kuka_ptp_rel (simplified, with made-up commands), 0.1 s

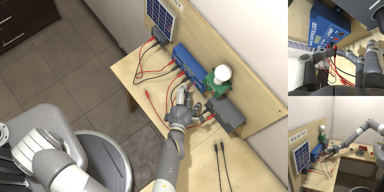R joints 72 80 48 115 73 31 -32, 642 -8 129, 71 65 -26, 9 -46 -88, 2, tips 0 -16 160, 30 104 173, 0 10 162, -30 93 177. Torso joints 845. Base. Camera 272 -275 1388, 15 26 -95, 85 -52 0

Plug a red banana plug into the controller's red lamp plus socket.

PTP_REL {A1 -0.22, A2 -0.01, A3 -0.02, A4 -0.31, A5 -0.17, A6 0.10, A7 0.30}
GRIP(0.0)
